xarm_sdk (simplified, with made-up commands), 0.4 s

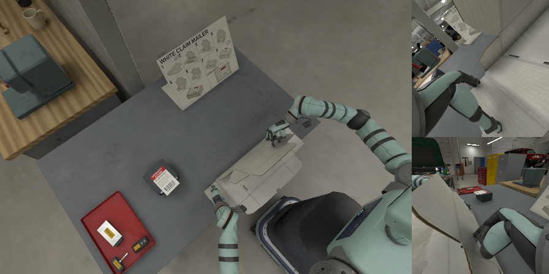R 511 -17 964, -52 46 -72, 69 72 -3, 0, tips 17 37 68, 15 40 104, 5 37 62. L 515 291 813, 2 -13 -99, -99 16 -4, 81, tips 13 11 102, 18 -89 104, 4 -91 105. Base. Camera 462 416 1887, 27 -24 -93, -65 -76 0
right.set_servo_cartesian([511.4, -17.1, 963.9, -177.7, -43.9, 134.7])
right.set_gripper_position(0)
right.move_thumb(17.4, 36.8, 67.6)
right.move_index(14.5, 39.8, 104.4)
right.move_middle(5.1, 36.8, 62.5)
left.set_servo_cartesian([515.5, 291.3, 813.4, -177.5, -7.3, -99.8])
left.set_gripper_position(850)
left.move_thumb(12.6, 10.6, 102.1)
left.move_index(17.8, -89.2, 104.2)
left.move_middle(3.5, -91.3, 105.1)
base.move(0.0, 0.0, 0.0)

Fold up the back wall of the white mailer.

right.set_servo_cartesian([516.9, -15.1, 960.5, -177.4, -44.0, 134.5])
right.move_thumb(17.4, 36.6, 67.5)
right.move_index(13.8, 39.9, 104.5)
right.move_middle(5.1, 36.8, 62.4)
left.set_servo_cartesian([516.1, 291.3, 795.1, -178.6, -8.1, -99.5])
left.set_gripper_position(774)
left.move_thumb(13.5, 6.3, 102.6)
left.move_index(17.8, -89.0, 104.3)
left.move_middle(2.1, -91.8, 106.1)
base.move(0.0, 0.1, 0.0)
